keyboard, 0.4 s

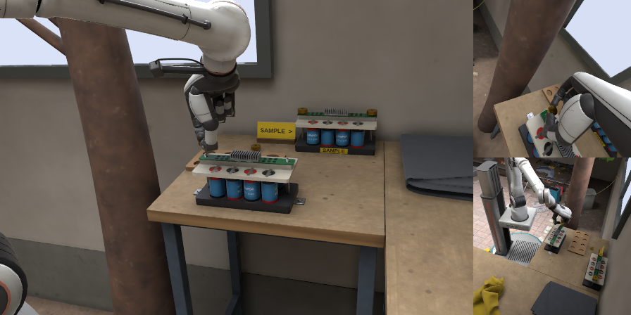R -90 323 831, -2 100 4, -28 -5 96, 10, tips 25 43 154, 25 86 157, 9 64 89, -15 61 79, -31 59 72. Base. Camera 438, -3 39 92, 100 7 0

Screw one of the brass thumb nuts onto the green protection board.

> f7 s3 x10
